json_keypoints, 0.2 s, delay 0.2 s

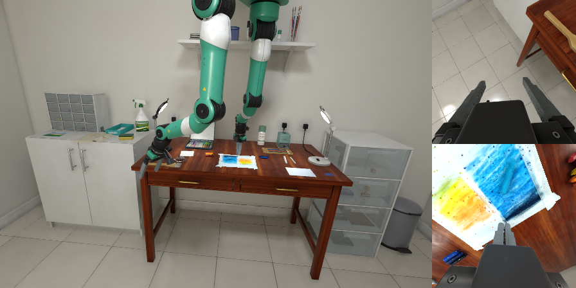R 174 -423 31, 10 -19 -98, 97 -22 14, 1. L 330 200 83, 48 0 -88, 0 -100 0, 80. Base. Camera -379 781 517, 49 -81 -31, -85 -53 4
{"right": {"points": [162.5, -400.7, 148.7, 164.0, -421.1, 29.9, 184.7, -425.7, 32.9]}, "left": {"points": [272.1, 199.6, 188.1, 329.7, 149.6, 82.9, 329.7, 249.6, 82.9]}, "base": [0.0, 0.0, 0.000]}

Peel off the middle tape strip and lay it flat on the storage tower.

{"right": {"points": [160.6, -395.1, 152.5, 167.0, -413.8, 33.7, 180.8, -427.5, 38.3]}, "base": [-0.1, 0.0, 0.000]}
